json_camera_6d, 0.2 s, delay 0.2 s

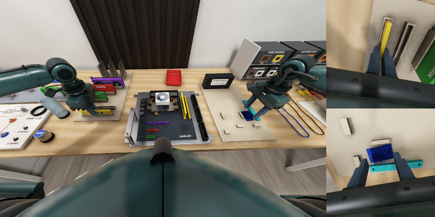R 399 9 488, 0 64 77, -15 -76 63, 51. L -318 14 500, -1 64 77, -2 -77 64, 6. Base. Head 0 50. Camera 427, 0 -64 -77
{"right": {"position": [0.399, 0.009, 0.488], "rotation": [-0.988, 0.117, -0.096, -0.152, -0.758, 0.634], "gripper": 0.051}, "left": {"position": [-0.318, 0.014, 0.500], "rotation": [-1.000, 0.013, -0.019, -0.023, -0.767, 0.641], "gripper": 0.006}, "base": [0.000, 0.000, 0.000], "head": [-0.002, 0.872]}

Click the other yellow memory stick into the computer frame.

{"right": {"position": [0.399, 0.009, 0.489], "rotation": [-0.989, 0.115, -0.095, -0.149, -0.757, 0.636], "gripper": 0.051}, "left": {"position": [-0.317, 0.004, 0.489], "rotation": [-1.000, 0.014, -0.019, -0.023, -0.769, 0.639], "gripper": 0.000}, "base": [0.000, 0.000, 0.000], "head": [-0.002, 0.872]}
